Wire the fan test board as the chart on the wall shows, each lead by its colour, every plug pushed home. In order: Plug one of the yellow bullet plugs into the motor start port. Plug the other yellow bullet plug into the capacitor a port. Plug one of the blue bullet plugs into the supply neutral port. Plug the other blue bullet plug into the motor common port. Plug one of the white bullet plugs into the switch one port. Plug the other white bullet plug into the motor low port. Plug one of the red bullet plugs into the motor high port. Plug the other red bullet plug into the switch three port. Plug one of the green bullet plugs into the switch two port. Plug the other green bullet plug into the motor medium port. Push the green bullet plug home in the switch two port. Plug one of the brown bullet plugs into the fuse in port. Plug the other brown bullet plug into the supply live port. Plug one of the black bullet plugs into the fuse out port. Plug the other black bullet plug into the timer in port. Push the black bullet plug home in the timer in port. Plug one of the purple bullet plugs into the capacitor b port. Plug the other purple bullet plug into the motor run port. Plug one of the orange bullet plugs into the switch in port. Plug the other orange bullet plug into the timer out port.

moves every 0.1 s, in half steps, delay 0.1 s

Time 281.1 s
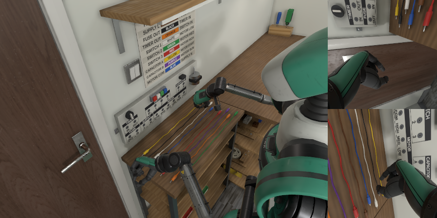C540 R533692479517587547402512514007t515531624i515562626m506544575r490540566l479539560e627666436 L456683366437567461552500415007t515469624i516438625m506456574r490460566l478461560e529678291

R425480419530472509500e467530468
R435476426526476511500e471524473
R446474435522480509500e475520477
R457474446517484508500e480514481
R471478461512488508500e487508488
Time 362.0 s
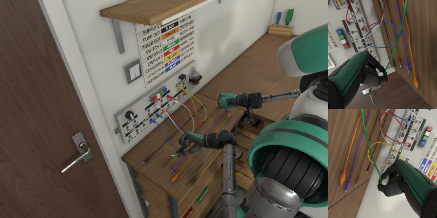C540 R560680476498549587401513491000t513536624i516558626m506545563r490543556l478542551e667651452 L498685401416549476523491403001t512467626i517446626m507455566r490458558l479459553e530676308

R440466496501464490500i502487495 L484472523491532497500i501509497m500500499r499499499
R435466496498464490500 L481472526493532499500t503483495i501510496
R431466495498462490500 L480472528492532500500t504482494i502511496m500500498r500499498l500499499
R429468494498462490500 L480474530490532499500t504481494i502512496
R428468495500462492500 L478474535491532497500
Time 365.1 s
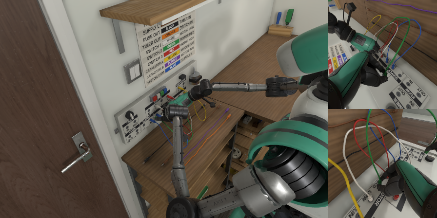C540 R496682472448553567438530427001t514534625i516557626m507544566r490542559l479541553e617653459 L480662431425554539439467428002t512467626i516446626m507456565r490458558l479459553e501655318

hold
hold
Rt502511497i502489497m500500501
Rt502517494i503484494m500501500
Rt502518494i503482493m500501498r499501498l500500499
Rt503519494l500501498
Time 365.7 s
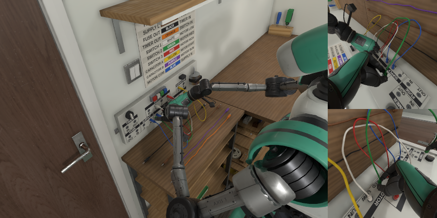C540 R495682472448553567438530427000t514535624i516556626m507545566r490542558l479541553e617653459 L480662431425554539439467428002t512467626i516446626m507456565r490458558l479459553e501655318

R496498504503498494500m500500498
R493498510505494491500i503482493r500501499
R488498516507492490500t503520493i504480492m500500499
R485500519508492488500t502524491i504477490
R484498520505496491500t503527488i505473487m500500499r500500499
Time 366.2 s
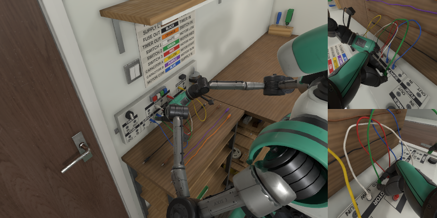C540 R494682474448554566445538426000t516536625i519556626m507545563r490543556l478542551e613650460 L480662431425554539439467428002t512467626i516446626m507456565r490458558l479459553e501655318

R482500522504498496500t502530486i503470484
Rt503533484i505467482
R488500519t503536481i507464479
Rt502535482
hold
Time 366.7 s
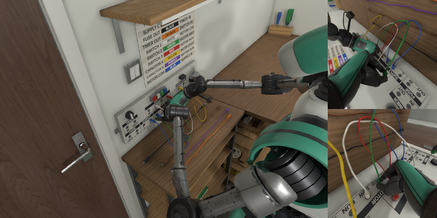C540 R492682475448554567446540426000t518537624i516556626m507545563r490543555l478542551e611649459 L480662431425554539439467428002t512467626i516446626m507456565r490458558l479459553e501655318

hold
R497500509
R497500503t501527487i505472485m500500502r500499502l500499501
R500500500t499510496i502490495m500499507r500499503l501499504
R506500497t498496499i499504499m500499506r500498508l501498507
R518496484t498494500i499506500m499499508r500498506l500499504
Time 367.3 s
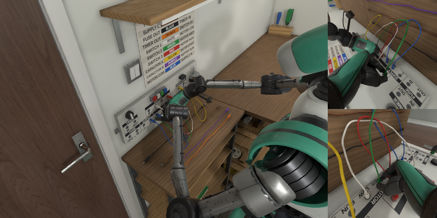C540 R493682474448553567446541426000t517536624i516557625m507544567r490543558l479541553e612649460 L480662431425554539439467428002t512467626i516446626m507456565r490458558l479459553e501655318

R534488469t498494500i499506500r500499505 L503498500
R547468462499506501500t499496501r500500503l500500502 L513498510
R553450464497512503500t500499500i500501500m500500502 L523496522
R560438480499520504500r500500502 L535496536
R569438499497524506500t500501500r500499501 L542498545
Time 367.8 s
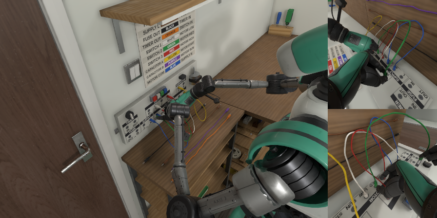C540 R502675467450553569443539428008t515530624i516563625m506543574r490541565l478540558e620650461 L482662433425554539439467428002t512467626i516446626m507456565r490458558l479459553e501655320

R577456529497524506500l501499501 L551498551
R581478551497522506500 L554496554
R581490565499522507500 L555496555
R580492567500522506500 L548500557
R577492564499520504500 L526512557
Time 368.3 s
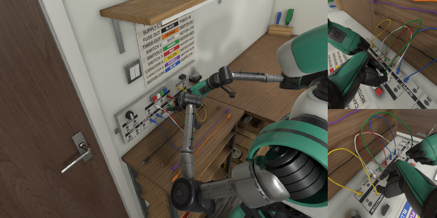C540 R525666478464552577425534443007t515531624i516563625m506543574r490540566l479539560e642646465 L497662448425554539439467428002t512467626i516446626m507456565r490458558l479459553e506657339

R571492559499518504500 L499524557t502486496m500500501l500500501
R555496546500516503500 L475526547t502485496i501507498
R538496533500512503500 L464520538t503484495i502508497m500500499r499499499l500500499
R520498516 L467512526t504482495i502510497m500500498r499499498l500499498
R507498504 L474504519i502511496
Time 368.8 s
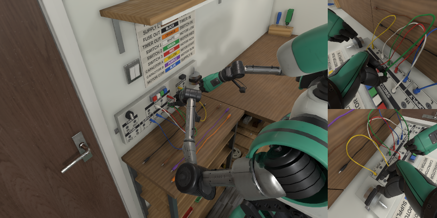C540 R540664491473551581417530453007t515531624i516563625m506543574r490540566l479539560e655639465 L494667461425554539439467428001t512467625i517446626m507455565r490458558l478459553e508655347

Li501509497m500500498
L497500503t503487497i500507498
Lt503488497i500506498m500500501r500500501l501501501
hold
L500498500t503487497m500500502r500501502
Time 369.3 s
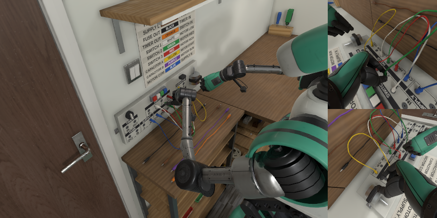C540 R540664491473551581417530453007t515531624i516563625m506543574r490540566l479539560e655639465 L491667463425554539439467428001t512467626i516445626m507456564r490458557l478459552e508654348

Lt503487496m500500502l500500501
hold
L500498500
hold
R500500500
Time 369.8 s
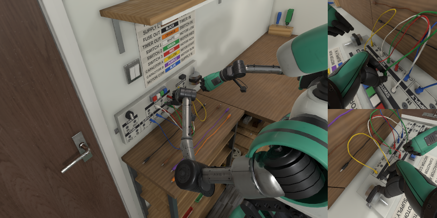C540 R540664491473551581417531453007t515531624i516563625m506543574r490540566l479539560e655639465 L491667463425554539439467428001t512467625i516446626m507456566r490458559l478459553e508654348

hold
hold
L500500506501496501500
L498500511503492503500
L496500513503492503500
L493500510501494501500
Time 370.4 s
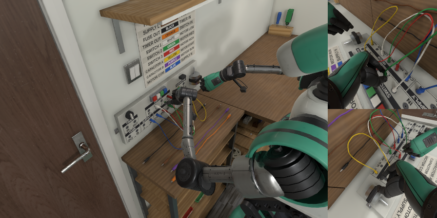C540 R540664491473551581417531453007t515531624i516563625m506543574r490540566l479539560e655639465 L491667465423552537442467426001t512467625i516446626m507456566r490458559l478459553e509654350

L492500509
L490500507
hold
hold
hold
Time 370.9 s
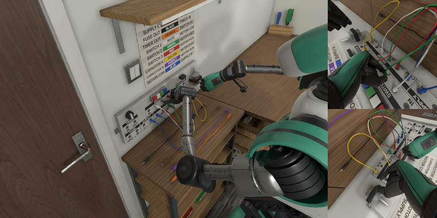C540 R540664491473551581417531453007t515531624i516563625m506543574r490540566l479539560e655639465 L489667467422552536443467424001t512467625i516446626m507456566r490458559l478459553e510653352

hold
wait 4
L503500500500498500500t504481495i502510497
Lt505475491i503515494m500500499
L501500501501498501500t505474491i503517494m500500498r500499498l501500499
L499500501i502517493l500499498
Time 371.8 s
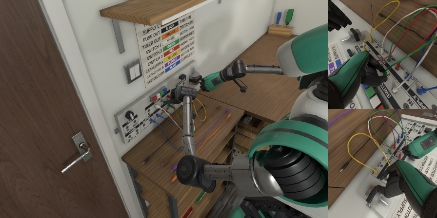C540 R540664491473551581417531453007t515531624i516563625m506543574r490540566l479539560e655639465 L489667467422552535444468424000t512466625i517446626m507456566r490458559l478459553e510653352

L494500503496502502500m500500498r500499498
L487500507490504505500i502516493
L483500512489506506500t505473490i503518493r500499499
L479498513489508506500t505472488i505525489
L478500515490506505500t505470487i506530486
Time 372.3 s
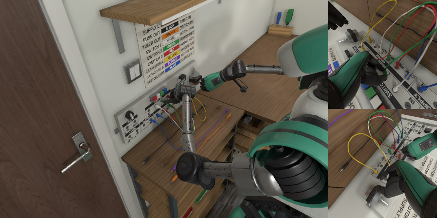C540 R541664491473551582417531453007t515531624i516563625m506543574r490540566l479539560e655639465 L488667468421551534443461427000t513463625i516443627m507455564r490457556l478458551e509650355

L474502516t504467484i507533483m500499499
L476504513499502501500t504466483i508537480
Lt503463480i508539477
hold
Lt503469483i507532480
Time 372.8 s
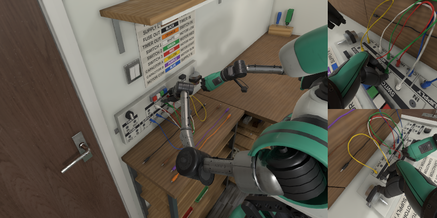C540 R541664491473551582417530453007t515531624i516563625m506543574r490540566l479539560e655639465 L486666470421550536442458430000t515457623i517450625m507455563r490457556l478458551e509648357

Lt504473486i506529483
L492508500t504477489i505525487m500501501
L502500504t504482493i504520491m500501502r500501501l501501501
L507490507t503488496i503515494m500501503r500501502
L509476505i503514494r500501502l501501502
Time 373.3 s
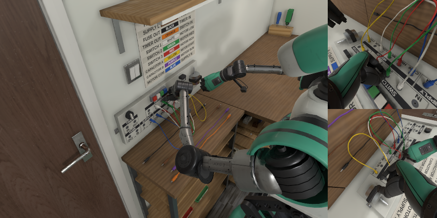C540 R540664491473551581417530453007t515531624i516563625m506543574r490540566l479539560e655639465 L486666471421551535442458430000t514457623i517449625m507455564r490457556l478458551e509648358

L506472503t502487495i503516493m500500502r500501502
Lt502485494i502517493m500500502l500500502
Lt502484494i501518492
Lt502483493i502519491
L500500500t502482492i502520490l501500500
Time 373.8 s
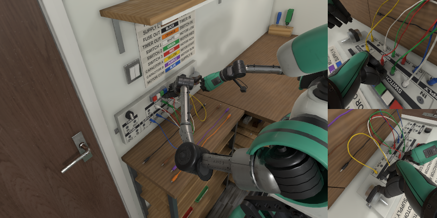C540 R540664491473551581417531453007t515531624i516563625m506543574r490540566l479539560e655639465 L487662471421551535442458430000t515458624i517449626m507456567r490459559l478459554e509646359

L501500496501500499500t502484493i503517492r500500501
L504500487505500494500t502496497i501504497m500501503r500500502l501501502
L505502480508500491500t501510500i499490500m499500505r500501505l500501504
L505502477510500493500t500515501i497485501m499500506r500501505l500500503
L504506481507500493500i498487501r500501504l500500502
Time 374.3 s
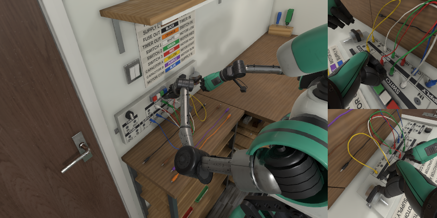C540 R540664491473551581417530453007t515531624i516563625m506543574r490540566l479539560e655639465 L488662469424553537440463429000t515462623i517445625m506456571r490459563l479460557e508649354

L501512487505500494500m500500502r500500502l500500501
L500514494t500502500
L499514499l500501501
L499514501
L499514501
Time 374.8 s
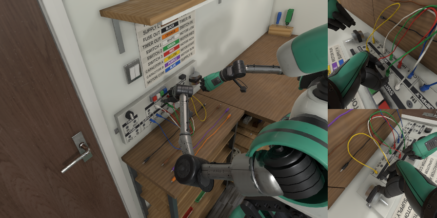C540 R540664491473551581417531453007t515531624i516563625m506543574r490540566l479539560e655639465 L488666467425554539439468428012t515472624i516434626m506456574r490460566l478461559e508652352

L499510501
hold
hold
hold
L500502503
L500506503
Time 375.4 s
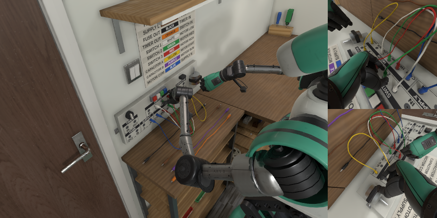C540 R540664491473551581417531453007t515531624i516563625m506543574r490540566l479539560e655639465 L488667467425554539439468428012t515472624i516434626m506456574r490460566l478461559e509652351

L499504501
hold
hold
hold
Lt500496500i500504500
hold
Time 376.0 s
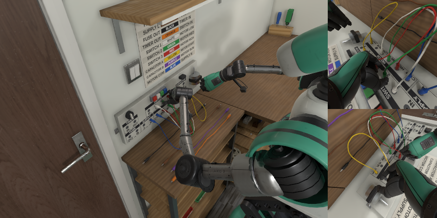C540 R540664491473551581417531453007t515531624i516563625m506543574r490540566l479539560e655639465 L488668467425554539439468428012t515472624i516434626m506456574r490460566l478461559e509652352

Li500505500
Lt500497500i500505500
Li500505500
Lt500497500i500505500
Lt500502500i501505500
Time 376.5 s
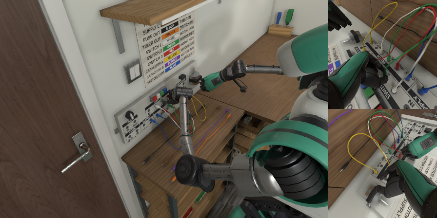C540 R540664491473551581417531453007t515531624i516563625m506543574r490540566l479539560e655639465 L488668467425554539439468428004t515467624i516442626m506456574r490460566l478461559e509652352

Lt501500500i500503500
Lt502486496i503514494m500500499r500500499l501500499
L500500500t503472489i505525487m500500497r500500497l501500497
Lt504464482i507532480
Lt504465483i506532481m500500497r500500497
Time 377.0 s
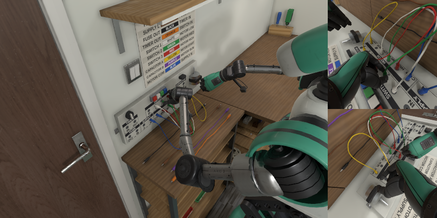C540 R540664491473551581417531453007t515531624i516563625m506543574r490540566l479539560e655639465 L488668467425554539439468428000t515466624i516445625m506456572r490460563l479461557e509652352

Lm500500497r500500497l501499498
Li507533481m500500497l501499498
Lm500500497r500500497l500499498
hold
Lt505467484m500500497r500499497l500500498
hold
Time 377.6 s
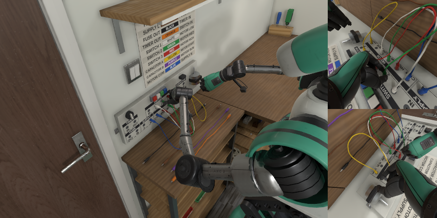C540 R540664491473551581417531453007t515531624i516563625m506543574r490540566l479539560e655639465 L488668467425554539439468428000t515465623i516445625m506456566r490459558l479460553e509652352

Lm500500497r500499498l500499498
L500498500497502497500
L499496501491502495500m500499498r499499499l500499499
L497494503489504495500
L493496504490506499500
L489498506490508502500m500500499r500499499
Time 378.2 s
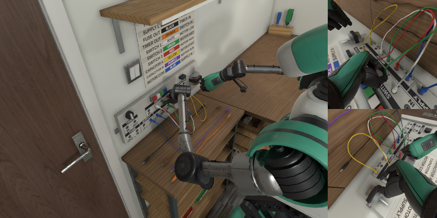C540 R540664491473551581417531453007t515531624i516563625m506543574r490540566l479539560e655639465 L488668467427558537437466430000t515465624i516445625m506455564r490458557l478459551e508650354

L483498509490508505500
L481500512492506506500
L478500515496504504500
L475500515499502501500
hold
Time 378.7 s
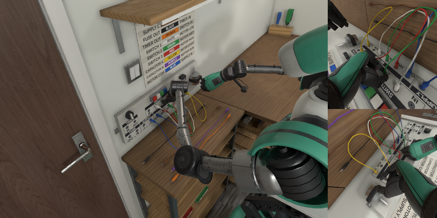C540 R541664491473551582417530453007t515531624i516563625m506543574r490540566l479539560e655639465 L486667469428559537434459437000t517465623i516445625m506455563r490457556l478459551e508646357

hold
hold
L490502505t501475490i505527487
L494500500t500491497i501510496
L499500499t500501500i500499500
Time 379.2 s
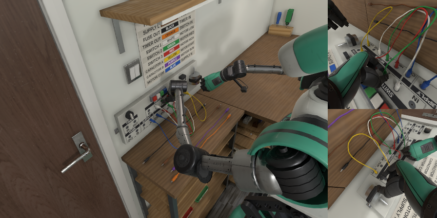C540 R541664491473551581417530453007t515531624i516563625m506543574r490540566l479539560e655639465 L486667469428559537434459437000t518465623i516445626m506455563r490457556l478459551e508646357

R499502501500502500500 L501498496t500501500
R503504500500506503500 L516494483t500502500i500499500
R508508497502508507500 L534488466500498500500t500502500i500499500
R511510497503512511500 L545474452504488501500t501503500i500498499
R514514497503518514500 L548462443509478503500t500502500i500495499m500501503r500501502l500501502
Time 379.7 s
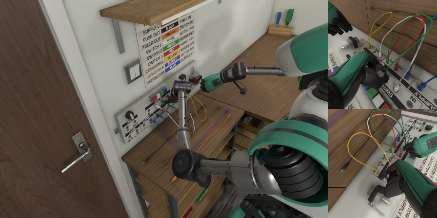C540 R542666491476550583413527459007t515531624i516563625m506543574r490540566l479539560e657641464 L492664462427558535436459435005t518468624i516442626m506455563r490457556l478459551e507650352

R514518497502520516500 L542464444511470502500t498501501i499496500r500501504l501503503
R516522498503522517500 L528474447516466504500m500501508r500503505l500502505
R516522498503522517500 L511492450520468505500m500500505r500501506
R517522497503522517500 L500508453521470506500m500500503l500500502
R517520497503522517500 L494514456524470506500m500500502r500499503l501500502
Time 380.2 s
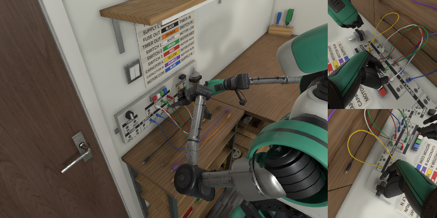C540 R546671491485546588404515476007t515531624i516563625m506543574r490540566l479539560e659646460 L498659449418551524456468416008t516470625i515437626m506456570r490460563l478461556e507655345

R516520498503522517500 L493516455526470508500m500500502r500500502
R516522498505522515500 L492516456524470509500m500500502r500500502l501500502
R516522498505522515500 L492518456523470508500m500500502l500500502
R516520498503522517500 L492518456524472506500m500500502
R516520498503522517500 L492518456526472508500t499500500m500500502
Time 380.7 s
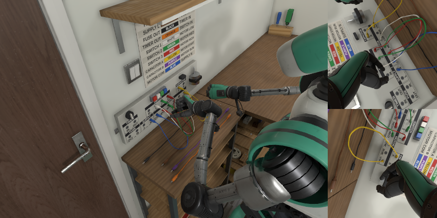C540 R551676491497542591400499497007t515531624i516563625m506543574r490540566l479539560e661655453 L495663437410542510483487402008t516470625i515437626m506456572r490460566l479461559e512664333

R516520498503522517500 L492516456524470509500
R516520498503522517500 L492516456523470508500
R516520498505522515500 L492518456524470506500
R516520498505522515500 L490518458524470506500
R516520498503522517500 L490516458523472508500
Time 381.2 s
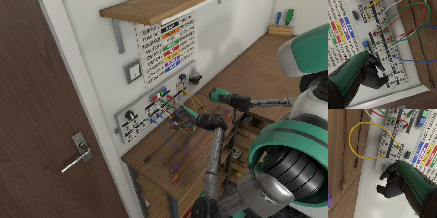C540 R556682491509540591403484517007t515531624i516563625m506543574r490540566l479539560e660663444 L493668424407536495510511401008t515470625i515438626m506456574r490460566l478461559e518670324

R516520501503522517500 L490516458523472508500
R514522502500522514500 L489518456523470508500
R513522504498524511500 L489520459524470506500
R510520507495526506500 L488526464518468501500
R506518511490524499500 L485536469510466493500
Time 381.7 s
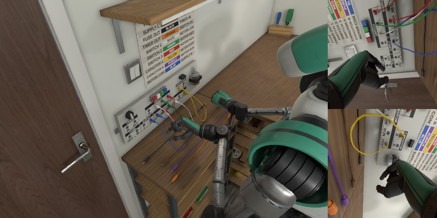C540 R560688491524542588412472538007t515531624i516563625m506543574r490540566l479539560e656670436 L490673412408533477534533412008t515470625i515438626m506456574r490460566l478461559e524674319

R502516516484520493500 L482544481501468484500
R499514516481518491500 L481550493494474475500e517508535
R496512516481518488500 L483550501489478471500
R496516516481516488500 L482550502488478472500
R496524516483516492500 L482556502489478473500
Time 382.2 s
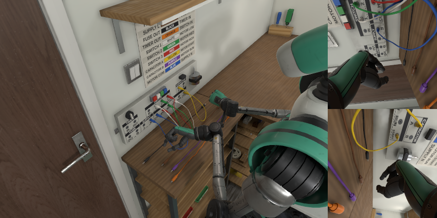C540 R561692495542552574419485556007t515531624i516563625m506543574r490540566l479539560e645675433 L486686408425548454561521423008t515470625i515438626m506456574r490460566l478461559e530677326

R496534513489514495500 L483560503491478475500
R496536507494510497500 L487556505497484483500
R496530504497506500500 L492546506501488493500
R499516501 L497528503
hold
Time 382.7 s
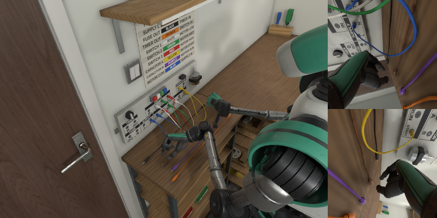C540 R560701497551556566424493565007t515531624i516563625m506543574r490540566l479539560e637676432 L483701409442556441575507434008t515470625i515438626m506456574r490460566l478461559e534677336

hold
hold
R500512500e503496506 L500512500
R500526500500498500500 L500526500
R501528501 L500530500
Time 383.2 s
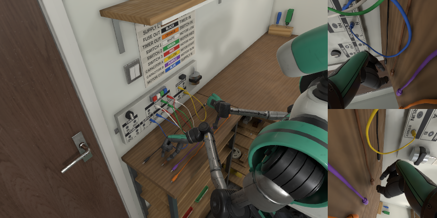C540 R560703497550556566424492564007t515531624i516563625m506543574r490540566l479539560e638676433 L483704409441556441574508433008t515470625i515438626m506456574r490460566l478461559e535677335

R501526499 L501526499501502499500
R501520499 L501522499
R500516500 L500516500
R500510500 L500510500
Lt504500500
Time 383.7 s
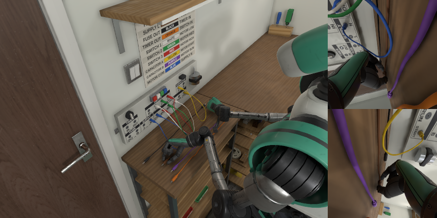C540 R560708497550555566424492564007t513531624i516563625m506543574r490540566l479539560e638676432 L483708409441556442574508433007t512469624i515438626m506456574r490460566l478461559e536677335

Rt503500500
Lt505500500
Rt503502500i499498500 Lt504497500i500504500
Rt503504500i500496500 Lt504495500i501506500
hold
R499502501t503504500i501495500 Lt503495500i501508499
Rt503505500i501495500 L499506499t503495500i501509499
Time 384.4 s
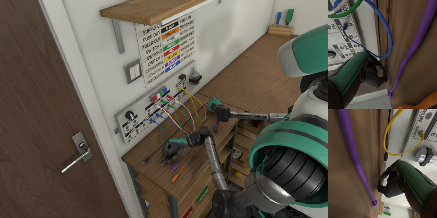C540 R561708497550555566424492564004t512533624i515561626m506543574r490540566l479539560e638676432 L483708409441556442574508433004t512466624i515439627m506456574r490460566l478461559e536677335

Ri501494500 Lt503495500i502510499
Rt502501500i500497499 Lt503499500i501508499
Rt502506498i501492497m500500499r500500499l500501499 Lt503493498i502512496r500500499l501500499
Rt503510496i502488495m500500497r500500497l500500497 Lt504487496i503517494m500500497r500500497l501500498
Rt503513496i502487495 Lt504484495i503519493l501500497
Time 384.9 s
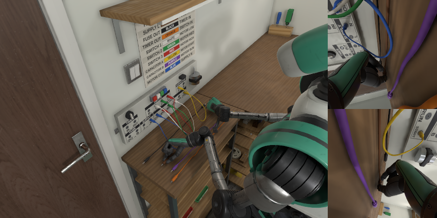C540 R560708497550555567424492564001t513535624i516558626m506543574r490540565l479539559e638676432 L483708409441556442574508433000t512465625i516444627m506456574r490459565l479461559e536677335

Rm500500497r500500497l501500497 Li503516494m500500497r500500497
Rm500500497r500500497l501501497 Li503516494m500500497r500500497l501500497
Rm500500497r500500497 Lm500500497r500500497
R500500500 L500504497
R500494500m500500497r500500497l500500498 L500498497m500500497r500500497l500500498
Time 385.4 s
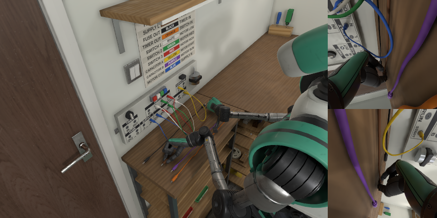C540 R560708497550555566424492564000t513536624i516557625m506544569r490540560l479540554e638676432 L483708409441556442574509433000t513465625i516444627m507456568r490460561l480461555e536678335

R501478496499498501500 L504482496499500499500
R507460490500496500500t502508498i501491498m500500497r500501497l500500498 L510464493497504500500
R519454477500486497500t502505499i501495499m500500497r499501499l500501499 L524454487494514500500t503488497i501513496m500500497r500499498l500499499
R530456465500474494500r499502500 L538454478493526499500t503491498i501510497m500499498e487504449
R537462458500468494500t501507498i501494498m500501500l500501501 L546460469490532499500i501511497r499498500l500499500
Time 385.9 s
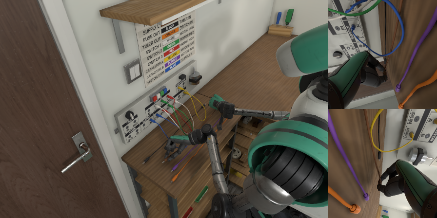C540 R564699493543555571417494555001t514535624i516557626m506544565r490541558l479541552e647675433 L488699406435555447566506425001t513466625i516444627m507456564r490459557l479460552e534678328

R540468458500464494500t500508497i501493497 L546466466489534500500t502489497i502513496r499498500l500499500
R537470458501464493500t500509497i501491497m500501500r500501499l500501500 L543470469489534500500t502487496i502514495
R528470458501464493500t501510497i502490497m500500498 L539470473489534498500t502485496i502514495m500500499r500499499l500499499
R509468462500466494500t502511497i502489496r500501498l500500499 L522466482489534498500t502484495i502515494
R488468466500468494500t502512496i502488495l500500499 L505464491489536500500t502483495i503516494r500500498l500499499
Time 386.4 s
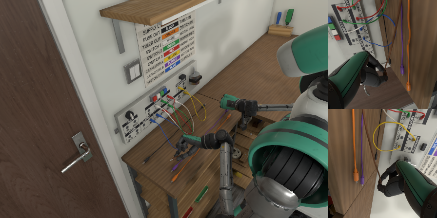C540 R570690482520553582403498525001t514535624i517557626m506545564r490543557l478542552e668663437 L497690400421551465539497408001t514466625i516444627m507455563r490457557l478459552e530677312

R469468471500468494500m500500499 L490462499489536500500t502485495i502515495
R454468473500468494500t501509498i501492498 L479460505490534499500t502489497i502511497
R448466476500470494500t501507498i501493498 L475460509490534499500t502488497i502512496
R448466476500470494500t501506498i501494498m500500501r500500501l501500501 L476460511490536499500t502487496i502515495
R448466473500468494500t501507498i501492497 L473460511490536499500t503485496i503516495
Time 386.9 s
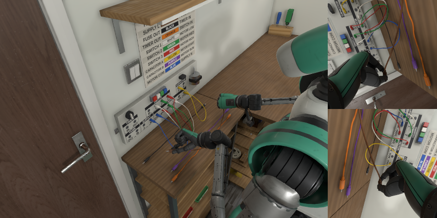C540 R560682475501552585400503499001t514535624i516557626m506545563r490543556l478542551e668660442 L493681401414549485510488401001t513466625i516444627m507455563r490457556l478458551e522671305

R447466475498468496500t501509497i501491497 L473460511490536499500t503484495i503516494
R443468473498468496500t501510497i501490497r500500499l500500499 L471462514490536499500t503483495i503517494
R440470474498468496500t502512497i502489497m500500499 L468464517490534499500r500499500
R434470471498468496500i502488496 L465468519489534498500i502516494
R430472472500470494500t502512496 L462470522489536498500
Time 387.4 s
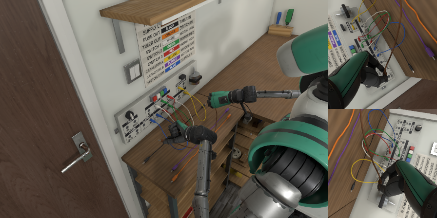C540 R541673467476553581406508467001t513536624i516557626m506545563r490543556l478542551e656659451 L484670407414550511475477406001t514466625i516444627m507455563r490457556l478458551e508658299

R426474471501470496500 L460472525490536499500
R421476470500470497500 L457474528490536499500
R420478468498470496500 L454480531490536499500
R420478468498470496500 L454488534491534497500
R418480470498472496500 L453522535493528499500
